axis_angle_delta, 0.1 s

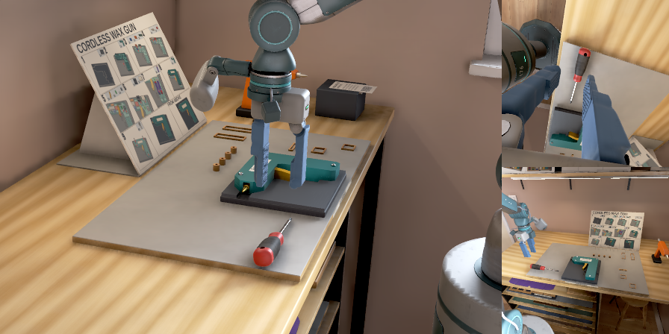R 465 128 152, 0 0 -100, 100 -4 0, 42. Base. Camera 201 1349 628, 22 -91 -35, -97 -25 5

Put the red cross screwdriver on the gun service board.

done
